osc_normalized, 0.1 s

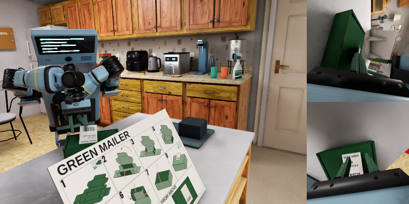R 626 -7 146, 13 -2 -99, -10 -99 1, 42. L 526 27 126, 79 42 -45, 52 -6 85, 0. Base. Camera 1512 -38 469, -89 37 -25, 39 92 -3

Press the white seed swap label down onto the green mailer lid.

[-0.002, 0.069, -0.051, 0.000, 0.000, 0.000, 0.23, -0.004, -0.004, -0.038, 0.000, 0.000, 0.000, 1.00, 0.000, 0.000, 0.000]
